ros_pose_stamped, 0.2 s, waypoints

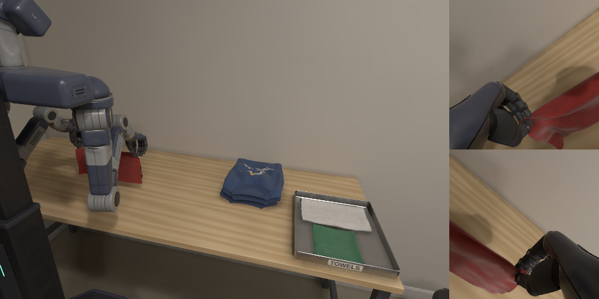R 402 -139 201, 10 0 -99, 99 3 10, 0, tips 14 35 125, 22 48 125, 4 49 125, -13 47 122, -28 49 109. L 395 160 204, 10 0 -100, -99 -3 -10, 1, tips 15 -41 122, 21 -57 124, 4 -58 124, -12 -55 121, -28 -57 109. Base. Camera -624 -799 734, 90 20 -40, 24 -97 4
right_pose: {position: {x: 0.4016, y: -0.1393, z: 0.2013}, orientation: {x: 0.696, y: 0.716, z: 0.038, w: 0.036}}
right_gripper: {position: 0.0000}
right_thumb: {thumb_x: 0.0140, thumb_y: 0.0349, thumb_z: 0.1246}
right_index: {index_x: 0.0218, index_y: 0.0485, index_z: 0.1251}
right_middle: {middle_x: 0.0043, middle_y: 0.0493, middle_z: 0.1252}
right_ring: {ring_x: -0.0127, ring_y: 0.0472, ring_z: 0.1218}
right_little: {little_x: -0.0279, little_y: 0.0492, little_z: 0.1092}
left_pose: {position: {x: 0.3948, y: 0.1595, z: 0.2038}, orientation: {x: -0.716, y: 0.696, z: -0.035, w: 0.034}}
left_gripper: {position: 0.0008}
left_thumb: {thumb_x: 0.0154, thumb_y: -0.0414, thumb_z: 0.1216}
left_index: {index_x: 0.0209, index_y: -0.0565, index_z: 0.1239}
left_middle: {middle_x: 0.0041, middle_y: -0.0579, middle_z: 0.1241}
left_ring: {ring_x: -0.0124, ring_y: -0.0551, ring_z: 0.1215}
left_little: {little_x: -0.0280, little_y: -0.0569, little_z: 0.1089}
base: {forward: 0.0000, left: 0.0000, turn_left: 0.000}

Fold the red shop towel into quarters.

right_pose: {position: {x: 0.4011, y: -0.1401, z: 0.2010}, orientation: {x: 0.696, y: 0.716, z: 0.038, w: 0.036}}
right_thumb: {thumb_x: 0.0157, thumb_y: 0.0478, thumb_z: 0.1206}
right_index: {index_x: 0.0198, index_y: 0.0406, index_z: 0.1224}
right_middle: {middle_x: 0.0045, middle_y: 0.0465, middle_z: 0.1238}
right_little: {little_x: -0.0275, little_y: 0.0497, little_z: 0.1092}
left_pose: {position: {x: 0.3957, y: 0.1598, z: 0.2028}, orientation: {x: -0.716, y: 0.696, z: -0.035, w: 0.034}}
left_gripper: {position: 0.0000}
left_thumb: {thumb_x: 0.0157, thumb_y: -0.0428, thumb_z: 0.1211}
left_index: {index_x: 0.0206, index_y: -0.0568, index_z: 0.1240}
left_middle: {middle_x: 0.0041, middle_y: -0.0582, middle_z: 0.1240}
left_ring: {ring_x: -0.0124, ring_y: -0.0555, ring_z: 0.1215}
left_little: {little_x: -0.0279, little_y: -0.0574, little_z: 0.1089}
base: {forward: 0.0002, left: 0.0006, turn_left: 0.000}
